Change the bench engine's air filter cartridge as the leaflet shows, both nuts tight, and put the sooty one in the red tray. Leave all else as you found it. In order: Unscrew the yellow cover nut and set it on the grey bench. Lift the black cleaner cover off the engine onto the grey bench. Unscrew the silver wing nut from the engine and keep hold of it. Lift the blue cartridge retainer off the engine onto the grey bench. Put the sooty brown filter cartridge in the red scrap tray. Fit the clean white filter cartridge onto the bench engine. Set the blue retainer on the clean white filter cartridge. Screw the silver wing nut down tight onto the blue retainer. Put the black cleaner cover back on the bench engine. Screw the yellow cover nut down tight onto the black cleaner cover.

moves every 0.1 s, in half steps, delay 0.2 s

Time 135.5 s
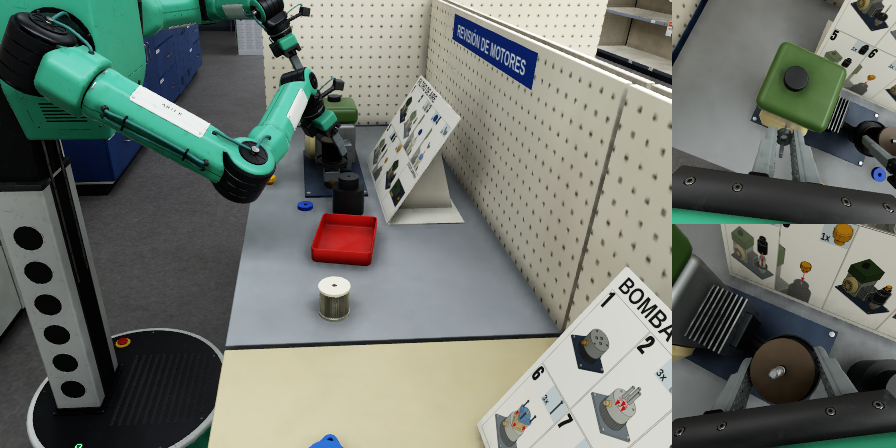C528 R497627590540586531562500422057e454598484 L475590643543590511530498405016e392550707

R498482498500500500490
R498468498500500500490
R498460498
R498458496 L496498498
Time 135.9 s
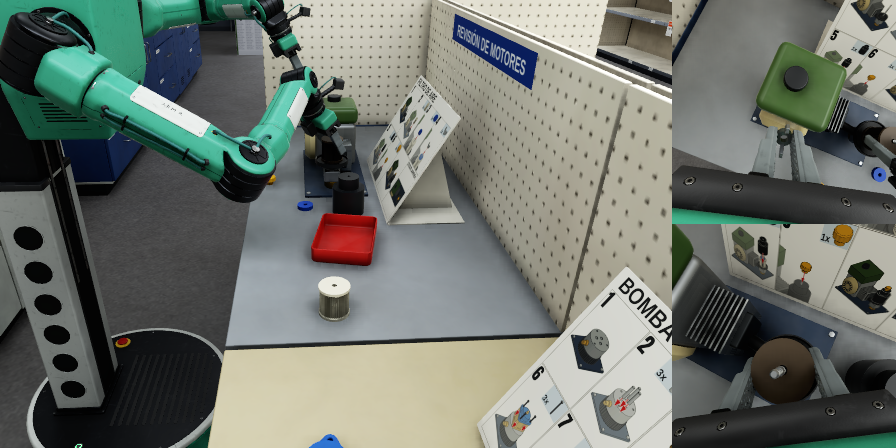C528 R497626590540586531562500422056e454597484 L475590643543590511530498405016e392550707

R496458498
R496456498
R498452498
R498448498
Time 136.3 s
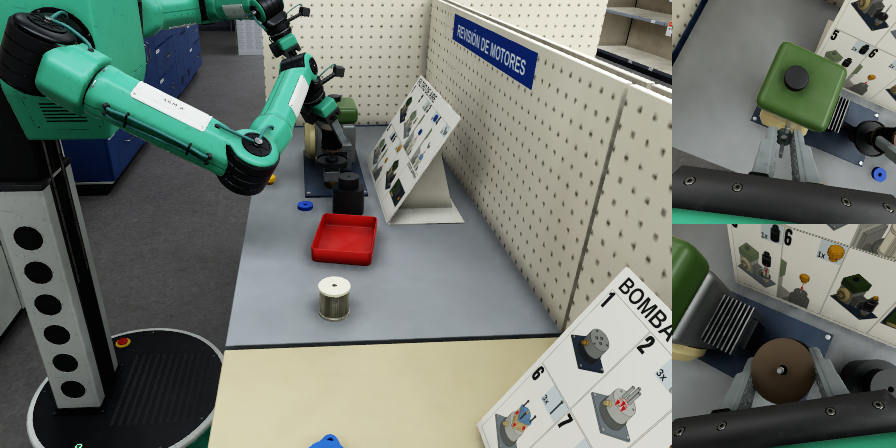C528 R497618590540586531562500422056e456593485 L475590643543590511530498405016e392550707

R498438498
R496432498
R496440498
R496456498
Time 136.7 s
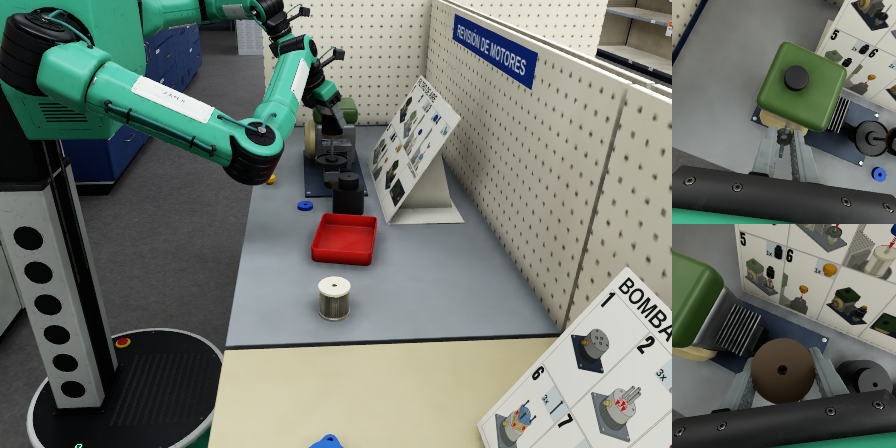C528 R497607590540586531562500422056e459588486 L475590643543590511530498405016e392550707

R498476498
hold
hold
hold
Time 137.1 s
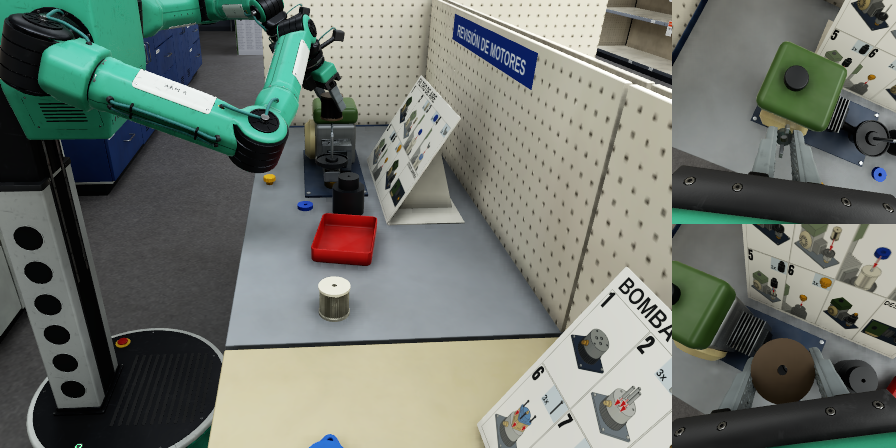C528 R497598590540586531562500422056e461583487 L475590643543590511530498405016e392550707

R498498498
R499496482500502500500
R502494456500506500500
R506498426500510500500
R509504400500514502500e486518427
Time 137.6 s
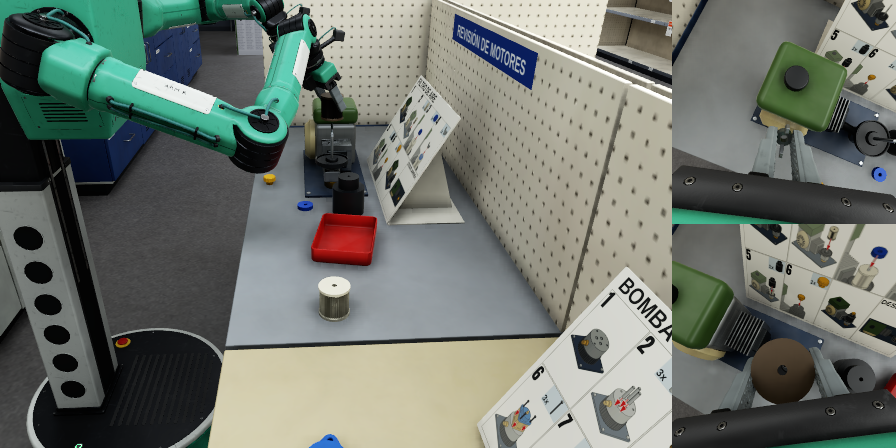C528 R498598587540587530560499420056e461584484 L475590643543590511530497405016e392550707

R510512388500516502500
R510522386500516502500
R510530390500516500500
R512532388500516500500
